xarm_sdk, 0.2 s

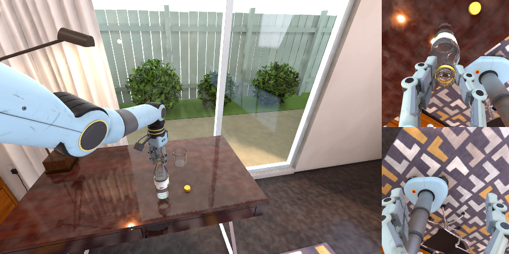R 516 -241 341, 0 0 -100, 0 -100 0, 104. L 529 468 195, -1 0 -100, 0 -100 0, 27. Head 34 28. Camera 146 51 658, 73 49 -47, 56 -83 0
right.set_servo_cartesian([516.0, -240.6, 340.7, -179.9, -0.1, 0.1])
right.set_gripper_position(850)
left.set_servo_cartesian([528.5, 467.9, 195.0, 179.8, 0.4, -0.1])
left.set_gripper_position(217)
head.move(34.0, 28.1)

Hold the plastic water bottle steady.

right.set_servo_cartesian([522.0, -227.8, 345.2, -176.8, -1.2, 4.1])
left.set_servo_cartesian([531.3, 462.5, 224.0, 179.8, 0.3, -0.1])
left.set_gripper_position(192)
head.move(34.1, 28.1)
